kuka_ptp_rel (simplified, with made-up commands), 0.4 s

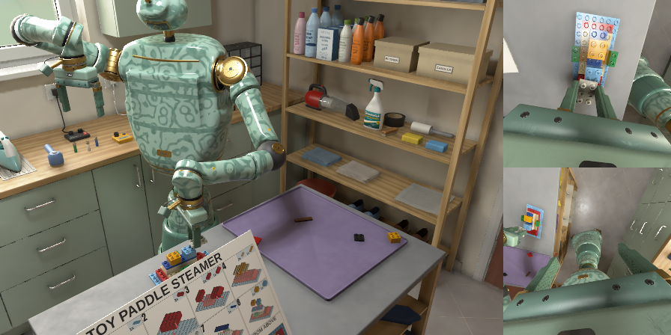R joints 126 25 -99 99 -96 111 -144, 403 -85 446, 0 0 -100, 0 -100 0, 110. L joints 40 39 -42 94 96 -124 38, 457 273 112, -1 -1 -100, -65 -76 1, 31. Torso joints 449. Base. Camera 1313 772 838, -83 -31 -45, -35 94 -1

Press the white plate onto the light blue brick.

R: PTP_REL {A1 -0.01, A2 0.07, A3 -0.02, A4 0.01, A5 -0.01, A6 -0.01, A7 -0.05}
L: PTP_REL {A1 0.85, A2 -2.82, A3 -1.19, A4 -3.00, A5 -2.07, A6 0.54, A7 3.43}
L: GRIP(20.6)
